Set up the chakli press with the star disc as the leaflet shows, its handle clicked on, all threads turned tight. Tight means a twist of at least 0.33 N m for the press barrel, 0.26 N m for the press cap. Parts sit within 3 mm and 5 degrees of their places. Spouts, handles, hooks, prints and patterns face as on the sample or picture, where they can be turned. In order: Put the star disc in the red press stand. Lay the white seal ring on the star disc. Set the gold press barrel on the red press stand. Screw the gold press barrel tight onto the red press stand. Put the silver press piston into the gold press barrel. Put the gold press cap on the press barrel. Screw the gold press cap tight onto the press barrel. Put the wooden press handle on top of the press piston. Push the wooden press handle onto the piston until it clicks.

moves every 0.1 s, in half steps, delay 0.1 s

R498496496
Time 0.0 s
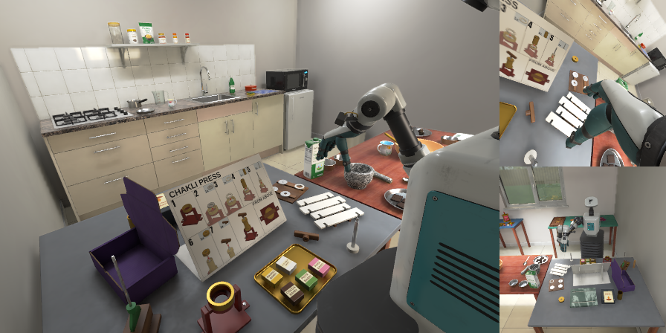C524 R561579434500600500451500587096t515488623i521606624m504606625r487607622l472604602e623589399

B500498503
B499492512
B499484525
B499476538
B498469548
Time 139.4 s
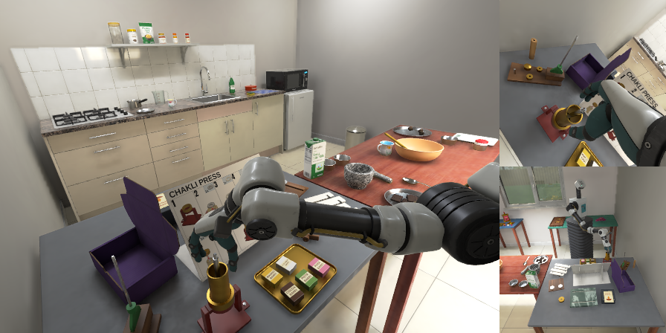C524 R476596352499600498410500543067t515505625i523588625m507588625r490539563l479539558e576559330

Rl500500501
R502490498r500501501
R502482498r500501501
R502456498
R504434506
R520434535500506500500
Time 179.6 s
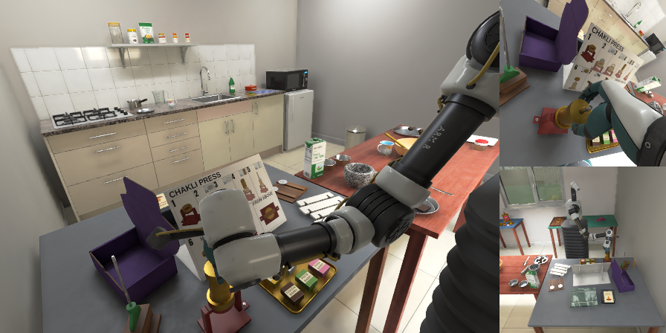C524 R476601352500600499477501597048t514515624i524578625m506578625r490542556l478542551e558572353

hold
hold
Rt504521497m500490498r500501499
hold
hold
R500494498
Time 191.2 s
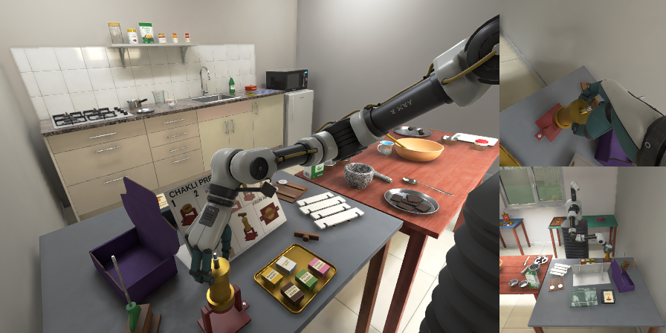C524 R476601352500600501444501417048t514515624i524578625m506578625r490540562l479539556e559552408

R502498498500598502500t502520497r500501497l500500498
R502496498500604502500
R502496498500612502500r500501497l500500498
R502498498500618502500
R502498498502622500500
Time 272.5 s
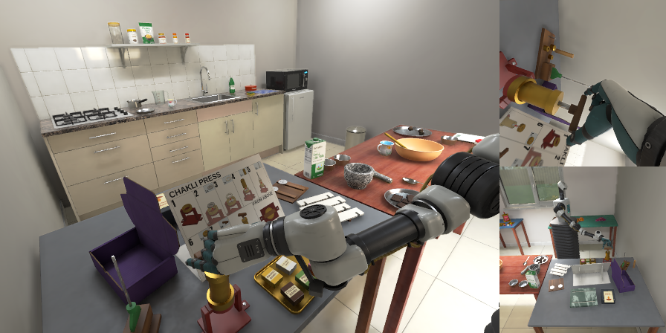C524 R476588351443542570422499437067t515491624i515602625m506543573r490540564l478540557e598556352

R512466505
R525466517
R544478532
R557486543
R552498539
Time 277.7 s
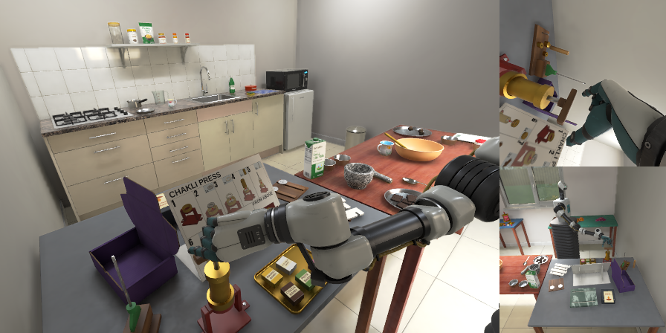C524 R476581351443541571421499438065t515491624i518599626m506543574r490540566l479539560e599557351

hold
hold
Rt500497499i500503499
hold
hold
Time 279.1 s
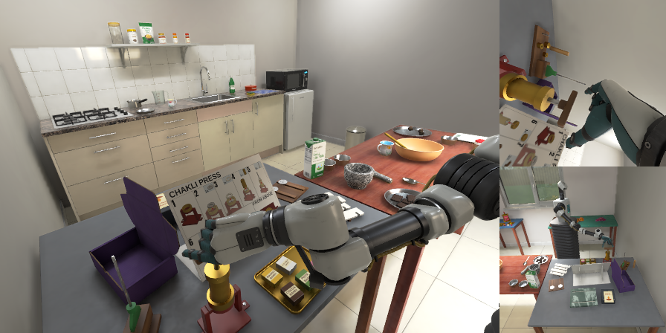C524 R476583351443542571422499438072t515488623i515605624m506543574r490540566l479539560e598556351

R502524500
R502524500
R504516498
R504506500
hold
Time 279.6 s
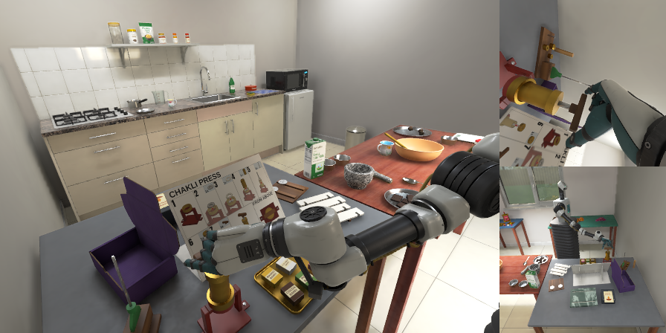C524 R476589351443541571421499438072t515488623i515605624m506543574r490540566l479539560e597555352

hold
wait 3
Rt500510502i500495502
hold
Rt500509501
Rt500505500i500495500
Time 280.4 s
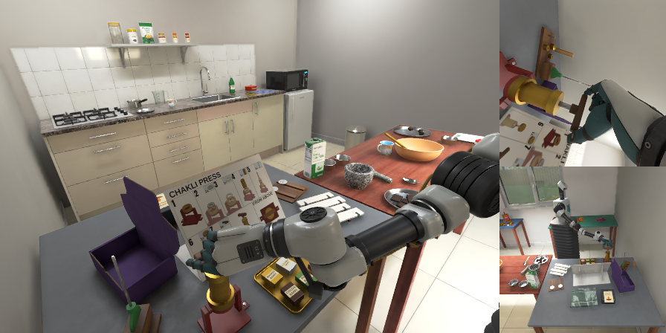C524 R476589351443542571422499438063t515494624i515602625m506543574r490540566l479539560e597555352

Rt500504500i500495500
Ri500498501
Rt501509501i500495502m500500498r500500498l500500498
Rt501514502i500488503m500500497r500500497
Ri500484503m500500497l501500497
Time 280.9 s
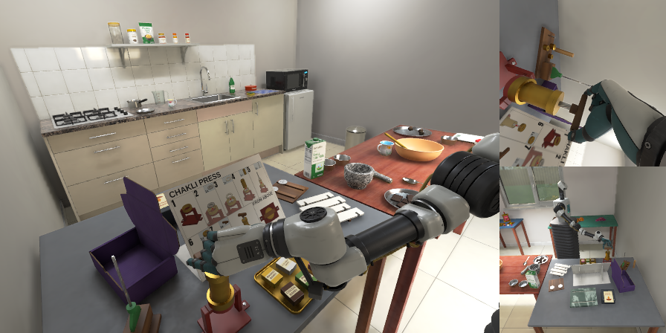C524 R476589351443542571422499438058t515498624i515599626m506543573r490540565l479539559e597555352

Rt500516501i500487502m500500497r500500497l501501497
Rm500500497r500500497
Ri500489502m500500497r500500497l500500498
R504494500m500500497r500500497l500500498
R504492500
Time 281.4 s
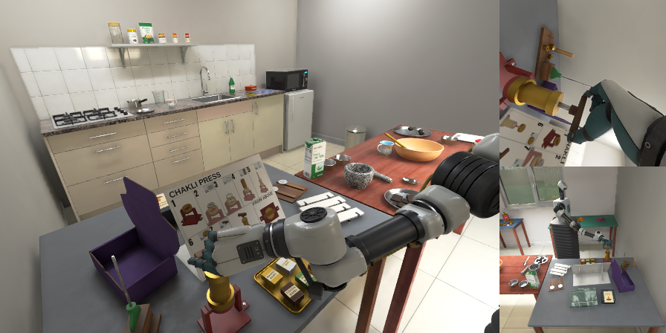C524 R476589351443542571422499438058t515497624i515596626m506544568r490540561l479540555e598555352

R504488500t499517501m500500497r500501497l500501498
R504484500
R504484500m500500497r500501498l500501498
hold
Rm500501498r499501498
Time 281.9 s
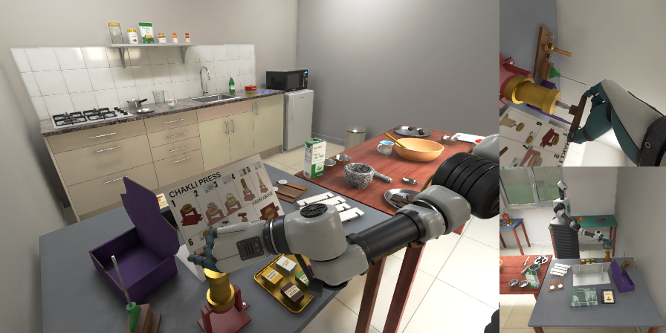C524 R476587351443542571422499438058t515497624i515596626m506544564r490541558l479541552e598556351

hold
hold
R504478498500496500500t499521501i501487502m500501500r500502499l500501499
R504464498500490500500t499524501i501484502
R504466498500488500500
R504486500500488500500t501523501
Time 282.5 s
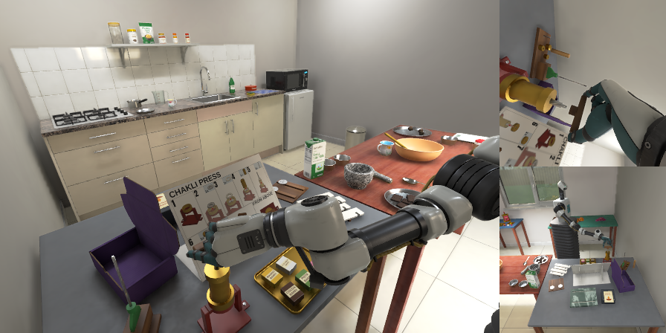C524 R476583351440542569424499435059t514497624i516596627m506545563r490543556l478542551e599557352

R504506500
R502518500
R502522498
R502516498
R504512498
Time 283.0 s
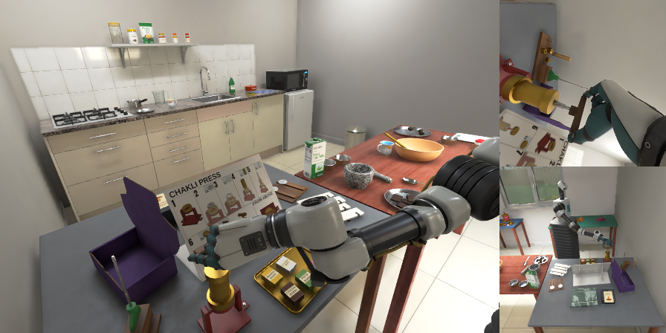C524 R476586351438542566427499432059t514496624i516596627m506545563r490543556l478542551e600558353

R504508500
hold
R502498500
hold
Rt502525501i500486502
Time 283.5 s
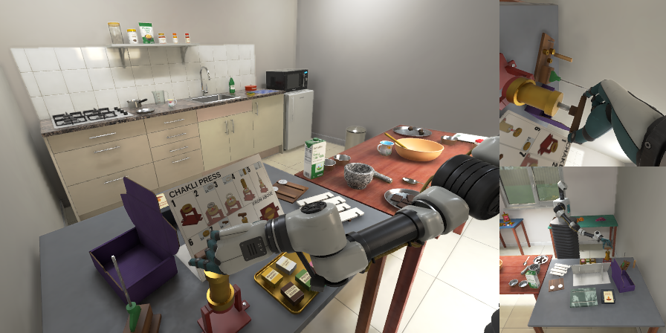C524 R476588350438542566427499432059t514496624i516596627m506545563r490543556l478542551e599558353

hold
Rt501512501i500493501
Rt499500500i500501500
R504496500t499498500i500502499
Rt499498500i500503499
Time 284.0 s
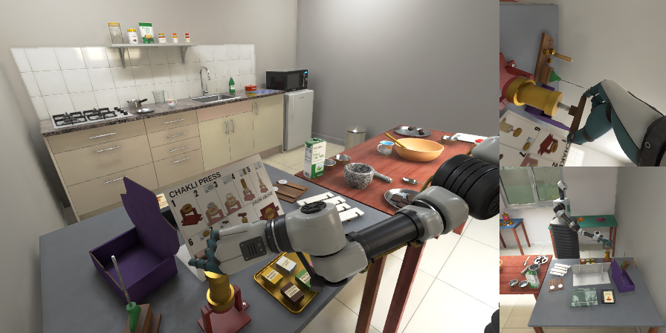C524 R476588351438542566427499432061t515495624i516596627m506545563r490543556l478542551e599558353

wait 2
Ri500503499
hold
Ri500504499
hold
Ri500504499
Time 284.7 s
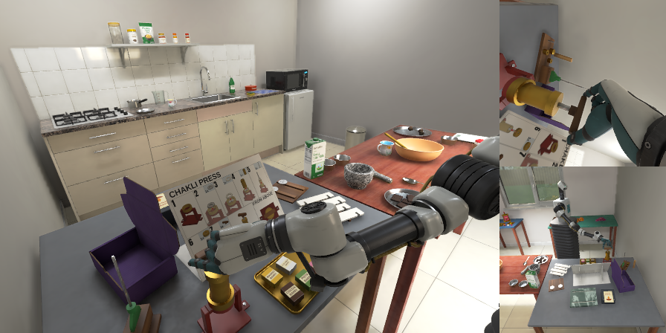C524 R476589351438542566427499432063t514493624i516597626m506545563r490543556l478542551e599558353

Rt500498500i500502499m500499502r500499502l500499501
Ri500501500m500499505r500498504l500498504
Rt501498500i500501500m500500506r500496505l501497504
Ri500502499m500500506r500498506l501498505
Rm500500506r500500504
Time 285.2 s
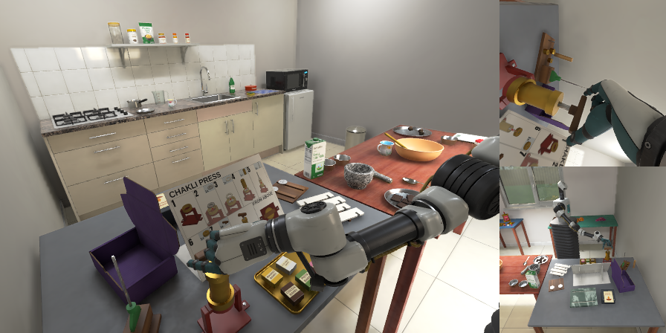C524 R476589351438542566427499432067t514491624i515601625m506544567r490541559l478540554e599558353

Rm500499505r500500504
Rr500500502l500500502
R504486500r500500502
R504474500r500500502l500500502
R510464505
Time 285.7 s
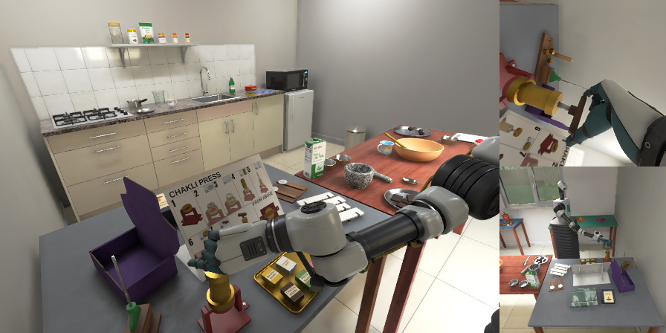C524 R476588351438542566427499432065t515490624i516598626m506544574r490540564l478539558e599558353

R525466519
R542476534
R555486549
R551496545l501500501
R534506530
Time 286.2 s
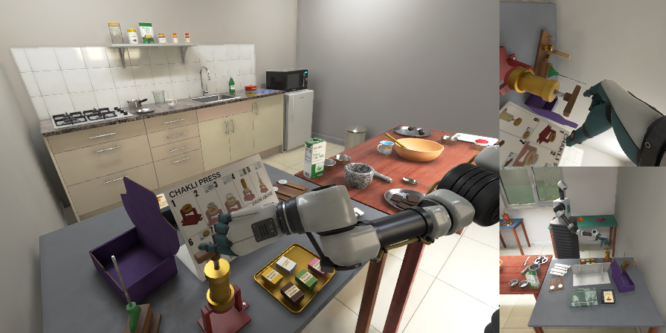C524 R483582357438542566427498432065t515491624i516598626m506544574r490540566l478539559e607565357

R515514513
R504516504
R502518500
R502518500
R502520500i500506498
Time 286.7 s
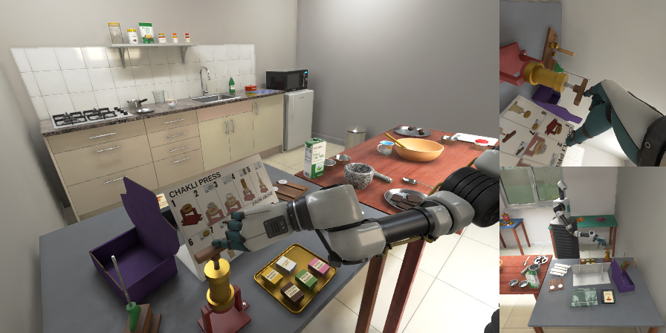C524 R487586361438542566427499432065t515490624i515598626m506544574r490540566l479539560e611568361

R502524502
R500528502i503507498
R500532502502500496500i506506499
R500538502i507506499
R498542502i508505499
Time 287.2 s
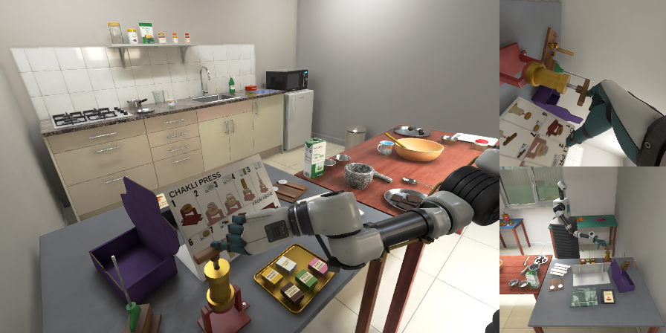C524 R487588361436540565427496432067t515490624i510601624m506544574r490540566l479539560e611568362

R498542500i509503500
Ri510502500
Ri511502500
Ri512502501
Ri513502501
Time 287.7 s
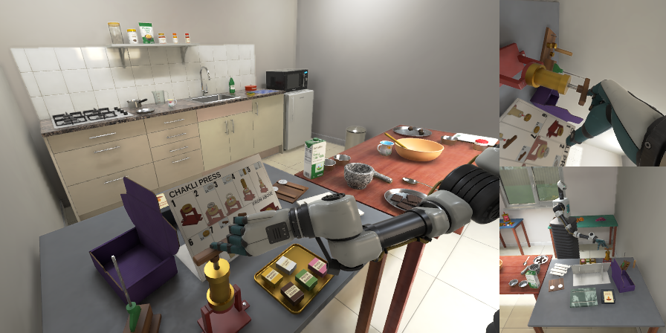C524 R487589361435540565428493431068t515491624i510603624m506544574r490540566l479539560e610568363

Ri514502501
R498538500i515501501
Ri516500501
Ri517498502
Ri518498502
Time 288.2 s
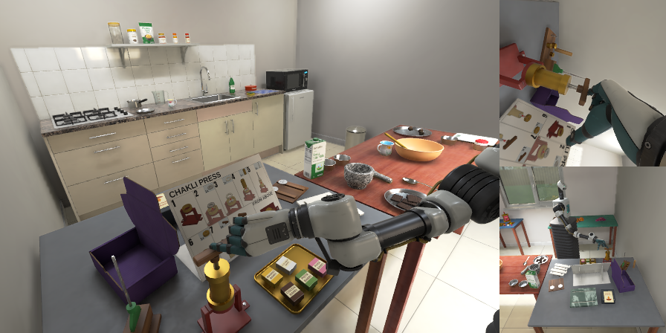C524 R486589361435540564428493431068t515491624i510604623m506544574r490540566l479539560e610568363

hold
Ri519499501
Ri520499501
Ri521498501
Ri522498501
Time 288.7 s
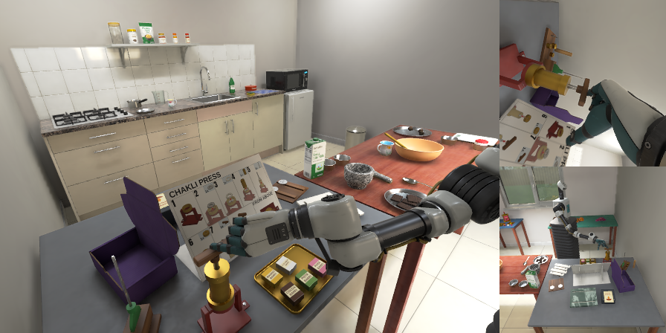C524 R486589361435540564428493431067t515491624i510603624m506544574r490540566l479539560e610568363

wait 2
Ri522499501
hold
Ri522500500
Ri522501500
Ri522501500
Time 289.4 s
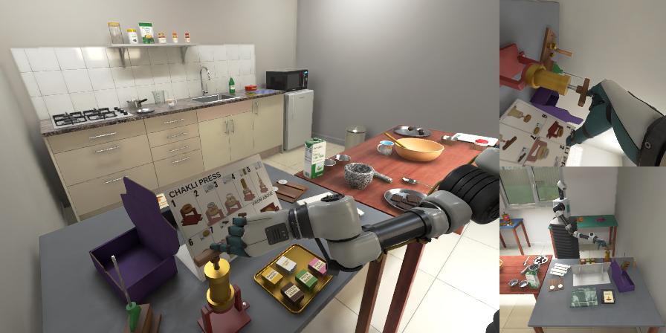C524 R486589361435540564428493431067t515491624i511602624m506544574r490540566l479539560e610568363

Ri522502500
hold
hold
Ri523502500
Ri523503499
hold
hold
hold
Ri523503499
hold
hold
hold
Ri523503499
hold
Ri523503499
Ri523503499
Ri523503499
hold
hold
hold
hold
Ri523504499
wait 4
R500524500
R500514498
R502502496
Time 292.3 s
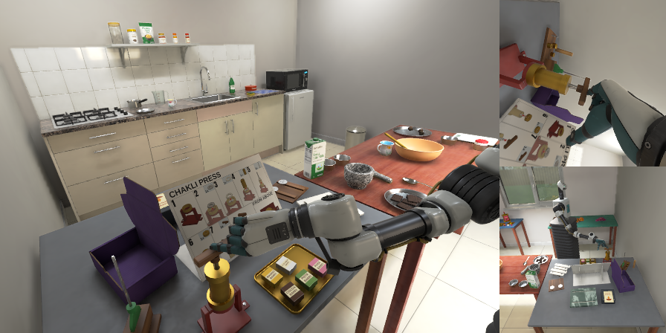C524 R487589361435540564428493431069t515491624i512605623m506544574r490540566l479539560e610568363

R504494496i520503499
R506488494
R504482492i514503498
R497476484i511504497
R487472475i506505497
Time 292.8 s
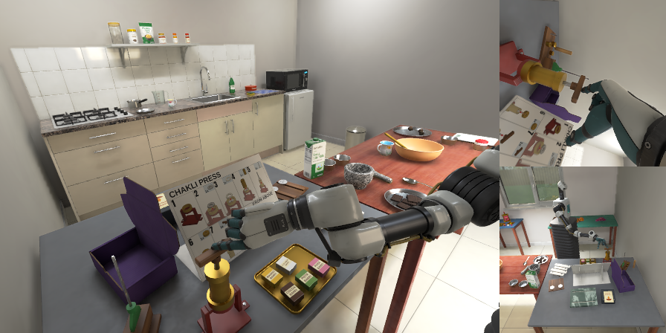C524 R486584361437541566427497432068t515491624i528603625m506544574r490540566l479539560e611569362

R470476460i501507497
R453484451i493504498
R455492455i488500500
R468494466i488498500
R487496483
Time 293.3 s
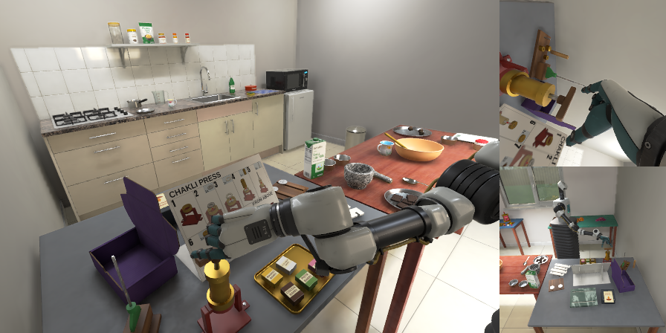C524 R478581352438542566427499432068t515491624i523603625m506544574r490540566l479539560e602561354

R498496492i494501499
hold
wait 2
Ri500503499
hold
hold
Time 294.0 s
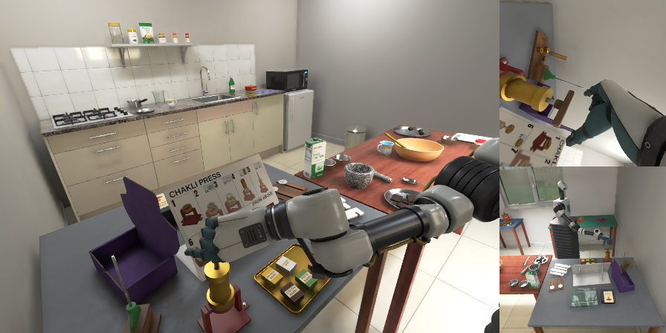C524 R476581350438542566427499432066t515491624i515600626m506544574r490540566l479539560e600558352

R502496500
hold
hold
hold
Rt500497499i500506498
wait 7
R504502498
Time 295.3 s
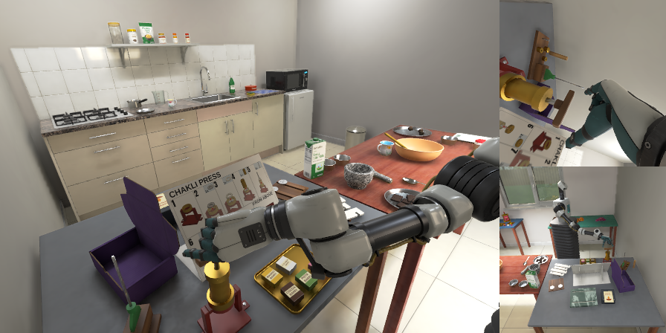C524 R476581351438542566427499432071t515488623i515604624m506544574r490540566l479539560e600558352

R504512498500498500500
R506522498500496500500
R506528500500496500500
R506530500500496500500
R504528500
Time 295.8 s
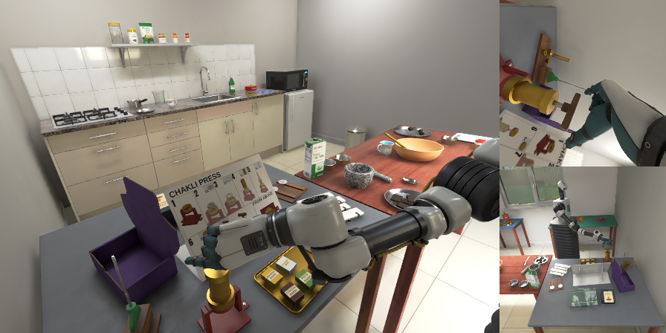C524 R476587350436542565428499430071t515488623i515604624m506544574r490540566l479539560e600559353

R504518500
R502506500500498500500
hold
hold
hold
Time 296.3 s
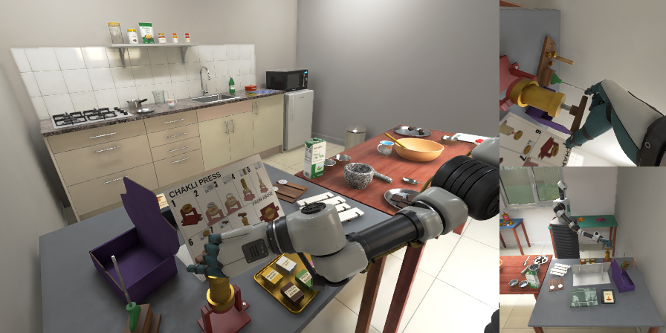C524 R476590350435542564430499429071t515488623i515604624m506544574r490540566l479539560e600559354

hold
hold
R504494500
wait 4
Rt500510501i500495501
hold
Rt500509501i500495501
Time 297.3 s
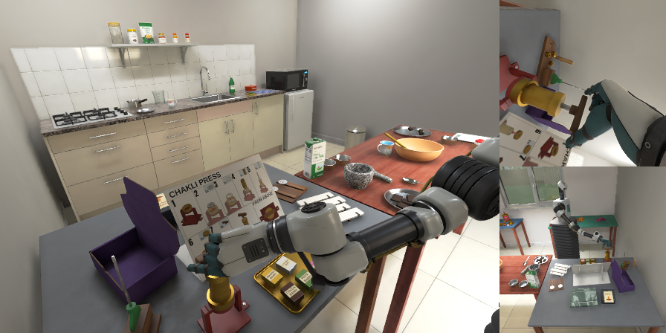C524 R476590350435542564430499429069t515489623i515602625m506544574r490540566l479539560e600559354

Rt500502500i500504499
Rt500511502i500495501m500500499r500500499l500500499
Rt500523502i500483502m500500497r500500497l500500497
Rt501532500i501471502
Ri501472502m500500497r500500497
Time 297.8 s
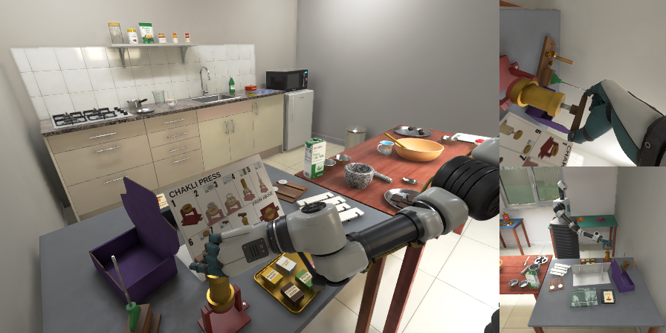C524 R476590350435542564429499429057t515498625i515597626m506544573r490540565l479539559e600559354

Rt502532499i501473501m500500497r500500497l501501497
Rm500500497r500500497
Ri501473501m500500497r500500497
Rm500500497r500500497l500500498
hold
Rm500500497r500501497l500500498
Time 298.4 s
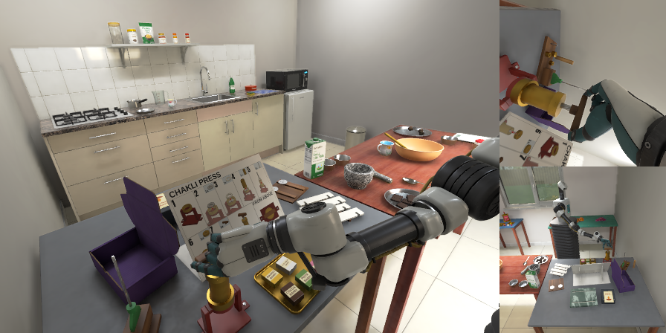C524 R476590350436542564429499429055t515499625i515594627m506544567r490540559l479540554e600559354

R504494500
R504488500
R504482498m500501498r499501499l500501499
R502476498
R502470498
R506474498t500532499r500501499l500501499
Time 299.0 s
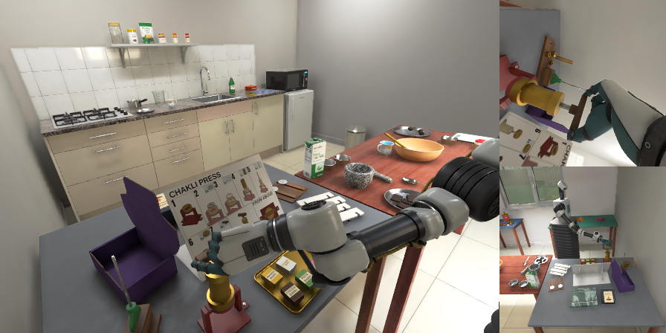C524 R476588350435542564430499429056t516499625i516594627m506545563r490541557l479541552e601559354

R506480498
hold
hold
hold
hold
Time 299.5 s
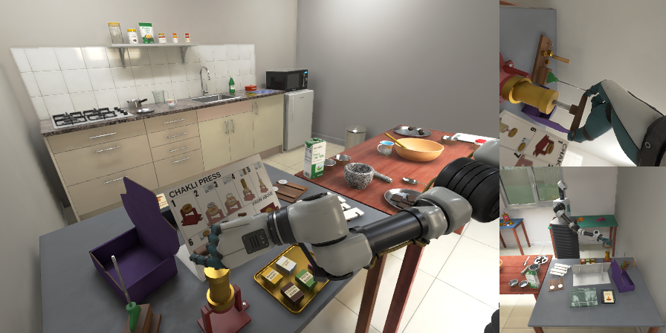C524 R477585350435542564430499429056t515499625i515594627m506545563r490542556l478542551e601559353

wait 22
R502500500
R502506500
R502512500
R502512500t499532498r500501500
R502512500
